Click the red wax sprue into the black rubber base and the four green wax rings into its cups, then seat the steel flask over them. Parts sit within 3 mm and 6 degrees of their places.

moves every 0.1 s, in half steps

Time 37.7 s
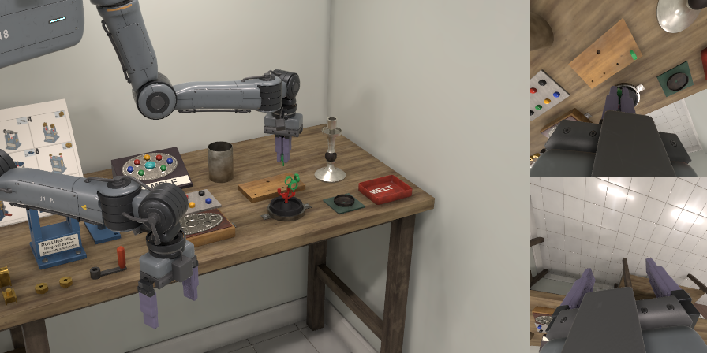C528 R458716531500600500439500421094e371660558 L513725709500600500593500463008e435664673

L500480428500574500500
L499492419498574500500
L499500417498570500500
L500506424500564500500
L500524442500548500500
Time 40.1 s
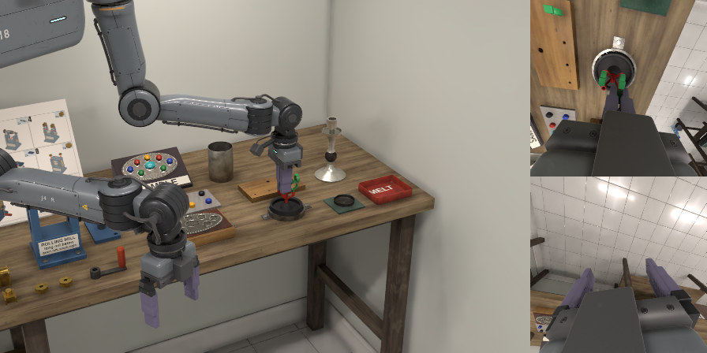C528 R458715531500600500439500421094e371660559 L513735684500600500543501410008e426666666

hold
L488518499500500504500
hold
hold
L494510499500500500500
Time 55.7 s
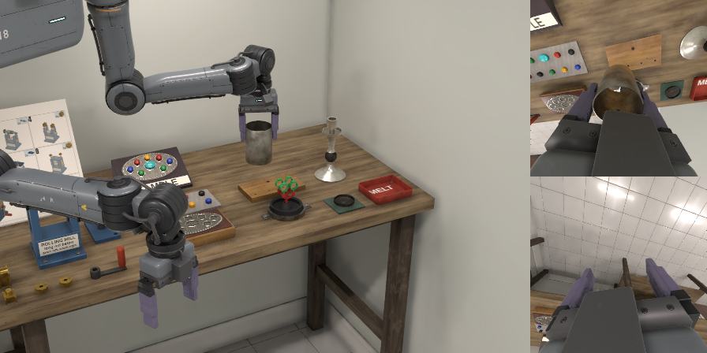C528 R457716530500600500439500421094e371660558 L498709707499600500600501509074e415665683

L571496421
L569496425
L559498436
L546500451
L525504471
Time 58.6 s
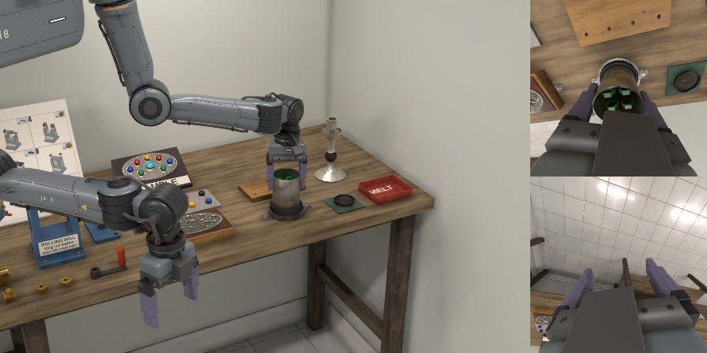C528 R458716531500600500439500421094e371660559 L515735689500600500600500510074e433664664

hold
L498502500
L500502500500500500520
hold
hold
hold
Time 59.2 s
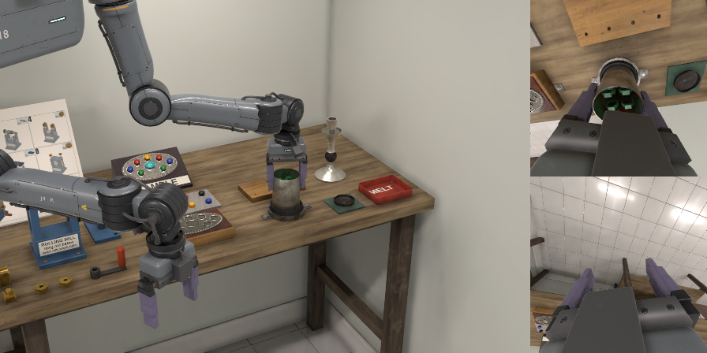C528 R458716530500600500439500421094e371660559 L515735689500600500600500509081e433664664

hold
hold
L500498500
L500484500
L500468500
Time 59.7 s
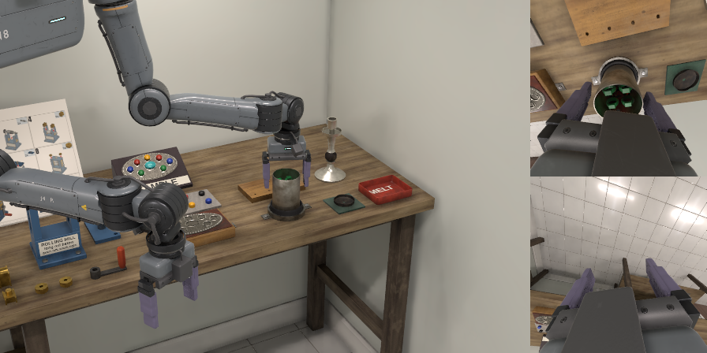C528 R458716530500600500439500421094e371660559 L515733689500600500600500509094e433665664

L502442502
L502424502
L500426502
L498442500
L500464498
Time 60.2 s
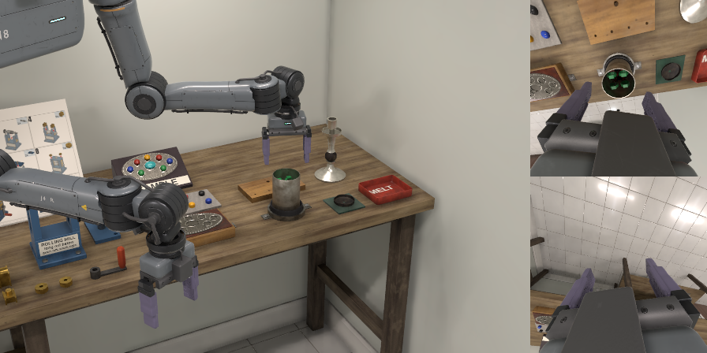C528 R458716531500600500439500421094e371660559 L514716689500600500600500509094e430665676

L500480500
hold
hold
hold
hold
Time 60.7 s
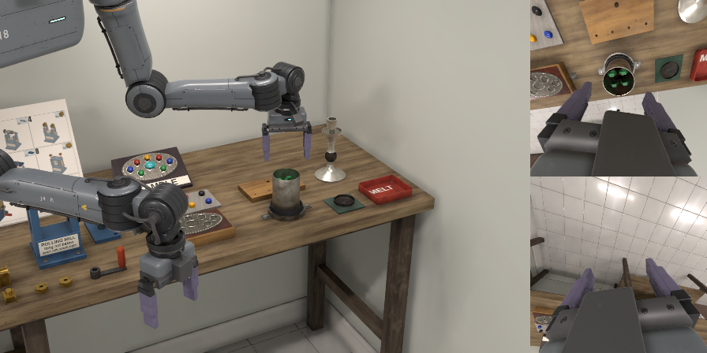C528 R458716530500600500439500421094e371660559 L515714689500600500600500509094e430664678

hold
hold
hold
hold
hold
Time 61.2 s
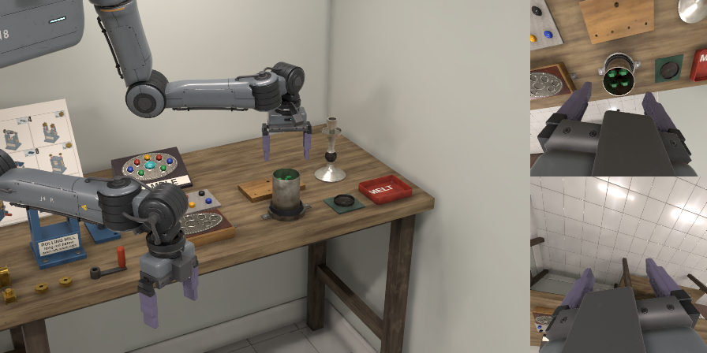C528 R458716530500600500439500421094e371660559 L515714689500600500600500509094e430664678

done
